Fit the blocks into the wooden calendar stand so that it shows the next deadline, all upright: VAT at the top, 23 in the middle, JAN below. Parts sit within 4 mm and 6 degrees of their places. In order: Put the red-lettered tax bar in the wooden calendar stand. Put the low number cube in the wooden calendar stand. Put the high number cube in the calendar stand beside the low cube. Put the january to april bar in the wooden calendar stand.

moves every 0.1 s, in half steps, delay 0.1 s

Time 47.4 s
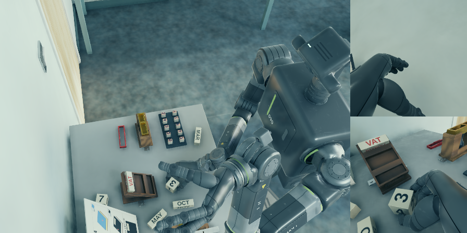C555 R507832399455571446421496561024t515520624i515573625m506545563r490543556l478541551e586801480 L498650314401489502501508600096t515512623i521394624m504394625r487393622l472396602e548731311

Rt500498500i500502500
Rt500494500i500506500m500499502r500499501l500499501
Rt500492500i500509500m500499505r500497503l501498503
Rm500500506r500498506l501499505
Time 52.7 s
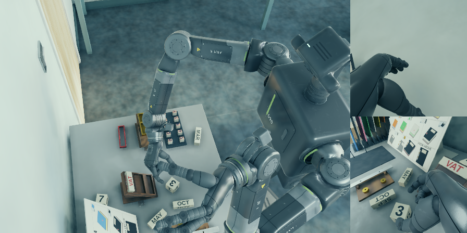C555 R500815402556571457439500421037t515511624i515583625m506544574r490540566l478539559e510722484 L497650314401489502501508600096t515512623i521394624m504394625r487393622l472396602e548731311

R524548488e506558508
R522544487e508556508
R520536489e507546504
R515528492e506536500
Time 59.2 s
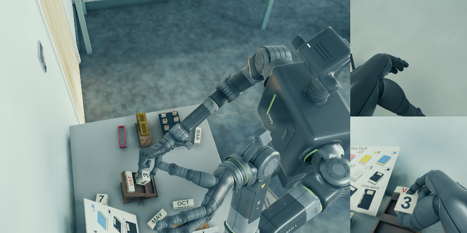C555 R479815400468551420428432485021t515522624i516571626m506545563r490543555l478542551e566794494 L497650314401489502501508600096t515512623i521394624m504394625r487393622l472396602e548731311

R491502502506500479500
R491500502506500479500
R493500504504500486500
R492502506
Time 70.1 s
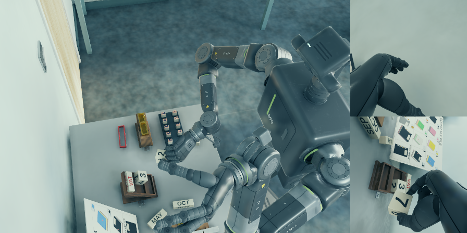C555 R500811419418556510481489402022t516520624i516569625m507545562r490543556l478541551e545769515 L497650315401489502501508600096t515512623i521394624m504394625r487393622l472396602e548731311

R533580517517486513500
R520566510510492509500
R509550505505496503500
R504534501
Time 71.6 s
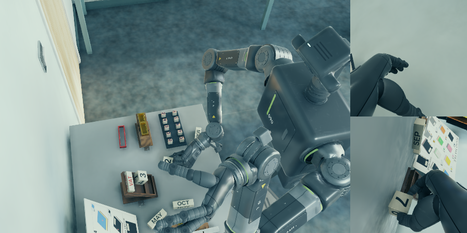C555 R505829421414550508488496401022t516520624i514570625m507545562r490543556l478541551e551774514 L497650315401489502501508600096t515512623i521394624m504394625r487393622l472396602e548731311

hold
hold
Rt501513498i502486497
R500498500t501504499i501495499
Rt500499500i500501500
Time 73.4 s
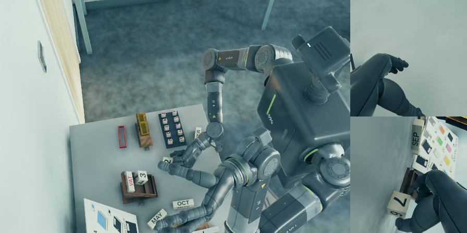C555 R506827421414550508488496401038t515511624i515583626m507544574r490540566l478539558e551774514 L497650315401489502501508600096t515512623i521394624m504394625r487393622l472396602e548731311

R534450499489508489500
R520460501482514483500e499490510
R505476503477516477500m500500501
R493488504476518475500
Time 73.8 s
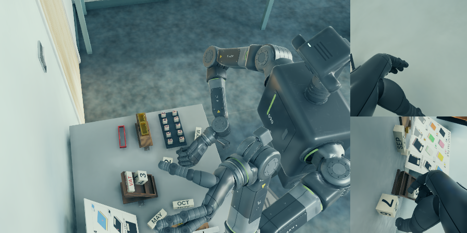C555 R511820421420560508480487403038t515511624i515583626m507544574r490540566l478539559e551772517 L498649315401489502501508600096t515512623i521394624m504394625r487393622l472396602e548731311

R490490506474520474500
R490490506474520474500
R492492506476520475500
R490492506476520475500
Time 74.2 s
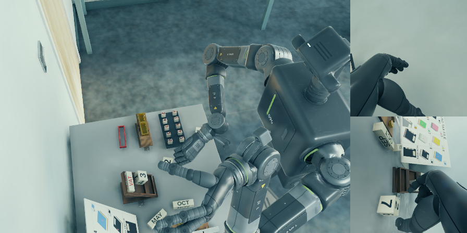C555 R509819422432573507466477409038t515511624i515583626m507544574r490540566l478539559e552771518 L497650315401489502501508600096t515512623i521394624m504394625r487393622l472396602e548731311

R490492506475522477500
R490492506475522477500
R493492504475522477500
R492490506475522477500
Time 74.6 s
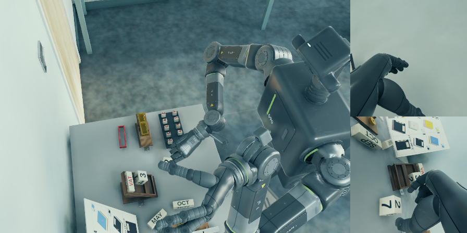C555 R508818423447585502447469421038t515511624i515583626m507544574r490540566l478539559e553771519 L497650315401489502501508600096t515512623i521394624m504394625r487393622l472396602e548731311

R492492506475522477500
R492492508475524477500e498494506
R492494506475524477500
R490492508475524477500
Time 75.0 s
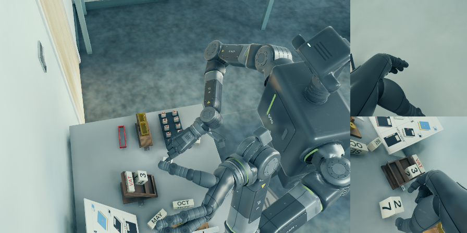C555 R506817424461592494431466436038t515511624i515583626m507544574r490540566l478539559e553770520 L497650315401489502501508600096t515512623i521394624m504394625r487393622l472396602e548731311

R492494506477524477500
R492494508477524477500
R492494506477526479500
R492494508477526479500
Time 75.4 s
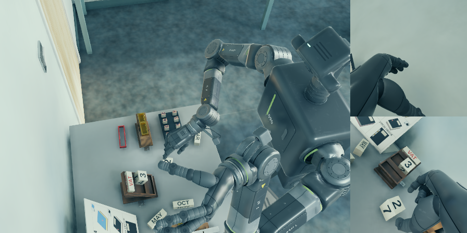C555 R505816425473595485417469454038t515511624i515583626m507544574r490540566l478539559e554769521 L497650315401489502501508600096t515512623i521394624m504394625r487393622l472396602e548731311

R494494507477526479500
R492494506477526479500
R492494506477526479500
R494494507477526479500
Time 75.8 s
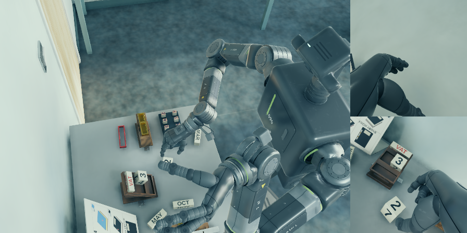C555 R504816426484595473406477474038t515511624i515583626m507544574r490540566l478539559e556770522 L497650315401489502501508600096t515512623i521394624m504394625r487393622l472396602e548731311

R494494509477528479500
R494494507478528482500e506500502
R494496507478528482500
R494496507480524482500
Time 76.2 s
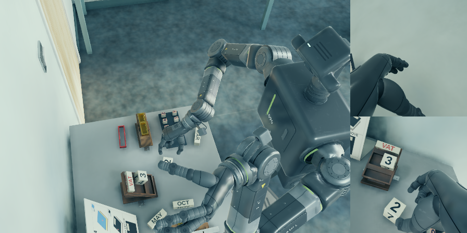C555 R503815427490592461401487495038t515511624i515583626m507544574r490540566l478539559e557770522 L497649315401489502501508600096t515512623i521394624m504394625r487393622l472396602e548731311

R496496507481522485500
R497496505485518488500
R499496504488516491500
R498498501492512492500
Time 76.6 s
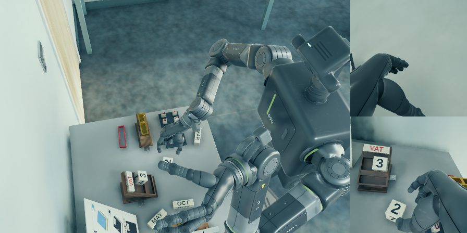C555 R502814428493588452400497509038t515511624i515583626m507544574r490540566l478539559e559771522 L497650315401489502501508600096t515512623i521394624m504394625r487393622l472396602e548731311

R500498500493508494500
R500498500497504497500
hold
hold
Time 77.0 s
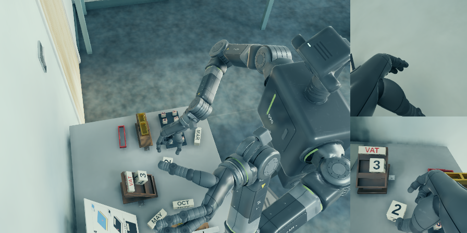C555 R501814428493586450401500513038t515511624i515583626m507544574r490540566l478539559e559772522 L497650315401489502501508600096t515512623i521394624m504394625r487393622l472396602e548731311

hold
R502518492
R502536486
R501550482
R501548482
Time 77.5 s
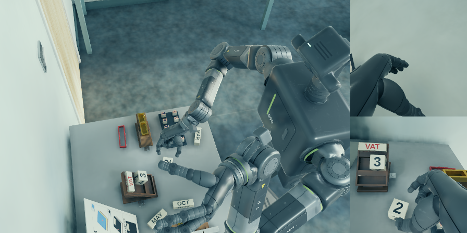C555 R501820426493586450401500513038t515511624i515583626m507544574r490540566l478539559e560775519 L497650315401489502501508600096t515512623i521394624m504394625r487393622l472396602e548731311

R500540485
R501530490
R500520492e496508491
R502516494
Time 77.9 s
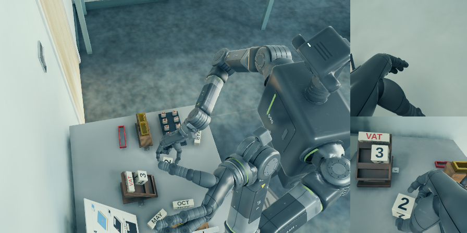C555 R501827423493586450401500513038t515511624i515583626m507544574r490540566l478539559e561778516 L497650315401489502501508600096t515512623i521394624m504394625r487393622l472396602e548731311

R501508496
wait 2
Rt500503500i500498499
Rt500505500i500496499
R500498500t500505500i500495500
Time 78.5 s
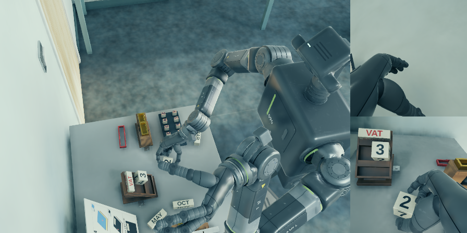C555 R501828423493586450401500513035t515513624i515581625m507544574r490540566l478539559e561779516 L497650315401489502501508600096t515512623i521394624m504394625r487393622l472396602e548731311

Rt500504500i500495500
Rt500504500i500495500
Ri500495500
Rt500504500i500496500
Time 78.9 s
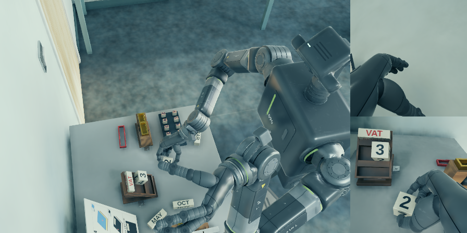C555 R501828423493586450401500513027t515518624i515575625m507544574r490540566l478539559e561779516 L497650315401489502501508600096t515512623i521394624m504394625r487393622l472396602e548731311

Rt500504500i500496500
Rt500504500i500496500
Rt500499500i500501500
Rt500506499i500494499m500500499
Rt501512498i501488498m500500497r500500497l501501498
Rt501517496i502483496
Rm500500497r500500497l501501497
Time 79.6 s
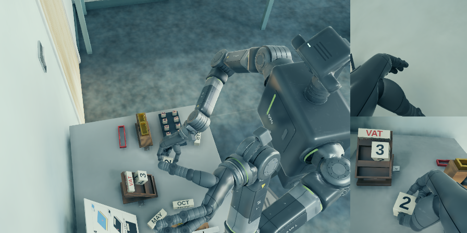C555 R501828423493586450401500513022t515521624i515571625m507544573r490540564l479540558e561779516 L497650315401489502501508600096t515512623i521394624m504394625r487393622l472396602e548731311

Rt501518496i502483496m500500497r500500497
Rm500500497l500500498
Rm500500497r500500497l500500498
Rm500500497r500500497l500500498
R502488501
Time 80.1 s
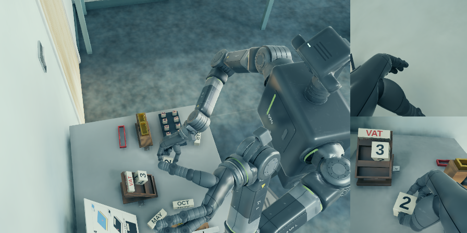C555 R501828423493586450401500513021t515521624i515571625m507544568r490540561l479540555e561779516 L497650315401489502501508600096t515512623i521394624m504394625r487393622l472396602e548731311

R501468502m500500497r500501497l500501498
R499442498500498506500
R493422486500494515500m500500497l500501498
R487422470500488525500
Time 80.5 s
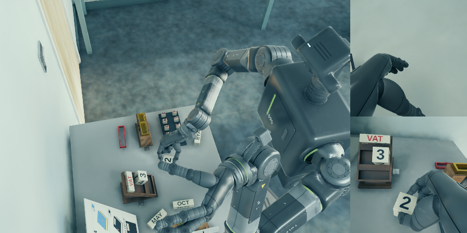C555 R501821422492586450401497512021t515521624i515571625m507544565r490541557l478541552e559777517 L497650315401489502501508600096t515512623i521394624m504394625r487393622l472396602e548731311

R483432456499486533500m500501498r499501499
R481448447498484537500
R480460443498482539500e491518471
R480470445498482539500r500502499e493518471
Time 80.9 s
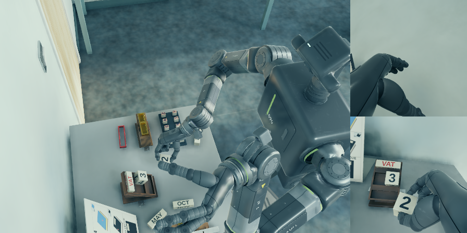C555 R496809414478583448403476503022t515521624i515571625m507545563r490542556l478542551e557780512 L497650315401489502501508600096t515512623i521394624m504394625r487393622l472396602e548731311

R481478447498482539500e498520470
R481482447498484539500e503524468
R481486447498484539500
R481492449496484538500
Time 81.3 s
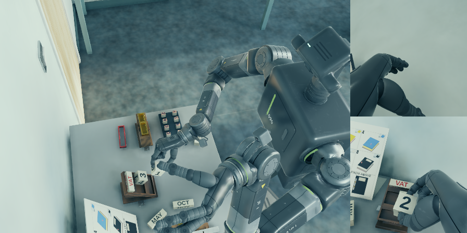C555 R492805403464575444413452492022t515521624i515571625m507545562r490543556l478542551e557784506 L497650315401489502501508600096t515512623i521394624m504394625r487393622l472396602e548731311

R481502455497484534500
R481512462498488529500
R481518470498492522500
R481522478498494514500
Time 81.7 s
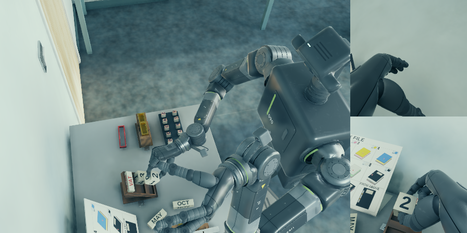C555 R487805394454565439426434485022t515521624i515571625m507545562r490543555l478542551e560790498 L497650314401489502501508600096t515512623i521394624m504394625r487393622l472396602e548731311

R483524487
R489518495
R496508501
R499500502499500502500
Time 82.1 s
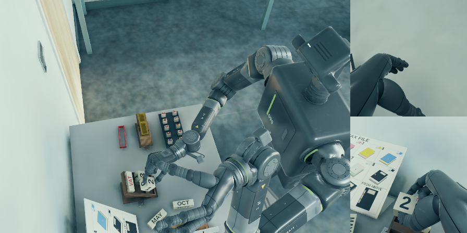C555 R484810392453563438429431484022t515521624i515571625m507545562r490543555l478542551e562792494 L497650314401489502501508600096t515512623i521394624m504394625r487393622l472396602e548731311

hold
hold
R500500500e496500501
R498506501498500499500e499502496
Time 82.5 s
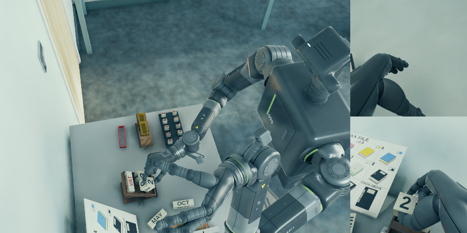C555 R484810392453562438430431484022t515521624i515571625m507545562r490543555l478542551e562792494 L497650314401489502501508600096t515512623i521394624m504394625r487393622l472396602e548731311

R496508501498500501500e504504493
R494508500e509506490
R493508502
R492510508
